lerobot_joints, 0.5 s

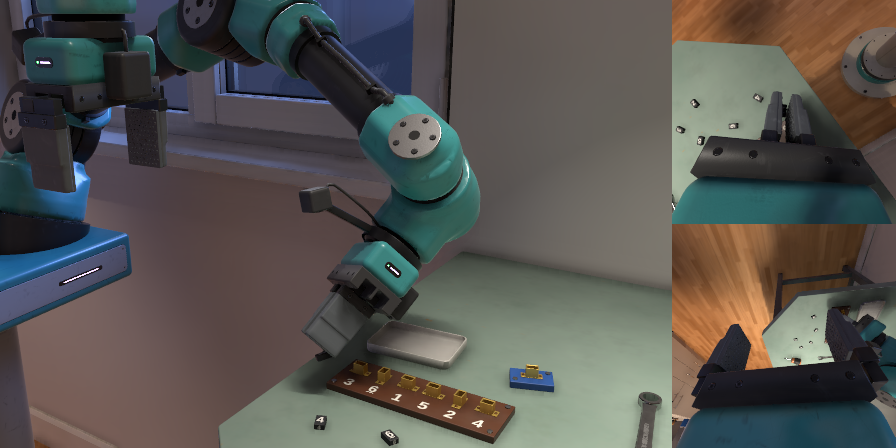R joints -18 23 107 -23 58 31, 563 -186 250, 0 0 -100, 0 100 0, 94. L joints -14 66 57 29 75 42, 702 -51 62, -36 -65 -67, -65 69 -32, 9. Camera 1011 -600 373, -45 84 -29, 88 47 0
{"right_j1.pos": -18.0, "right_j2.pos": 23.4, "right_j3.pos": 106.9, "right_j4.pos": -22.5, "right_j5.pos": 58.3, "right_j6.pos": 31.4, "right_grip.pos": 100, "left_j1.pos": -14.4, "left_j2.pos": 66.3, "left_j3.pos": 57.1, "left_j4.pos": 28.6, "left_j5.pos": 75.0, "left_j6.pos": 41.9, "left_grip.pos": 10}

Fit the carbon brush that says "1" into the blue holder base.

{"right_j1.pos": -18.0, "right_j2.pos": 23.4, "right_j3.pos": 106.9, "right_j4.pos": -22.5, "right_j5.pos": 58.3, "right_j6.pos": 31.4, "right_grip.pos": 100, "left_j1.pos": -14.6, "left_j2.pos": 67.1, "left_j3.pos": 51.4, "left_j4.pos": 21.4, "left_j5.pos": 77.4, "left_j6.pos": 24.9, "left_grip.pos": 7}
